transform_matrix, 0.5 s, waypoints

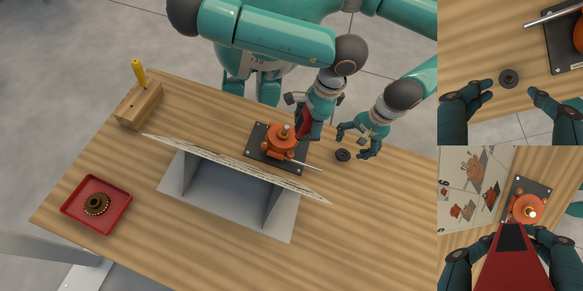R 477 29 198, 1 2 -100, -100 2 -1, 35, tips 0 -25 144, 12 28 146, -12 28 146. L 466 217 84, -1 1 -100, -71 -71 0, 57, tips 0 38 146, 12 -36 146, -12 -37 147. Base. Camera 822 -228 727, -50 5 -87, 4 100 3
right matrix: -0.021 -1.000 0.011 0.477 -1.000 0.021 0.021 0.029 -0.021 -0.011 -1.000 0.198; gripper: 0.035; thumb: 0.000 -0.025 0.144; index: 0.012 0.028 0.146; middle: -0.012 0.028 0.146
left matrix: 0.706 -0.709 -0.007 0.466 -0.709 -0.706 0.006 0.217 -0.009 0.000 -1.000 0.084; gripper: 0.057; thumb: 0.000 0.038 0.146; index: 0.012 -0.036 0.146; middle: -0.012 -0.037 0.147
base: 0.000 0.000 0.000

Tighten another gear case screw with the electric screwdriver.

right matrix: -0.021 -1.000 0.004 0.476 -1.000 0.021 0.015 0.028 -0.015 -0.003 -1.000 0.183; gripper: 0.021; thumb: 0.000 0.006 0.130; index: 0.012 0.002 0.138; middle: -0.012 0.003 0.138
left matrix: 0.705 -0.709 -0.007 0.468 -0.709 -0.705 0.006 0.217 -0.009 0.001 -1.000 0.084; gripper: 0.058; index: 0.012 -0.037 0.146
